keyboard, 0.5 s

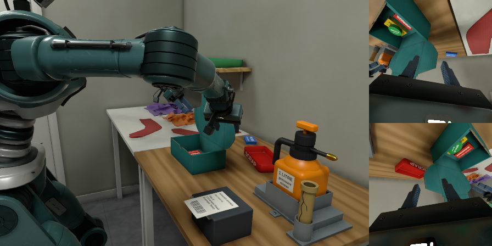R 144 253 827, 27 70 66, -93 0 38, 56. L 15 262 1147, 66 70 -27, 37 1 93, 56. Base. Camera 442, 0 28 96, 100 0 0

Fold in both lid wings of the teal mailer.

R> d6 f7 w8 l1
